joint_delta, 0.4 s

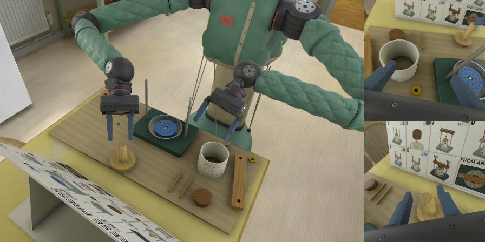R joints 71 42 -71 107 -132 46 35, 892 -47 122, 68 53 -51, 61 -79 0, 46. L joints 70 55 -75 136 -148 78 71, 694 155 114, 78 -14 -61, -18 -98 0, 105. Torso joints 550. Base. Camera 1281 328 704, -65 -31 -69, -50 86 9

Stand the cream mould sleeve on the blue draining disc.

L491542509450490419470500 B500500500
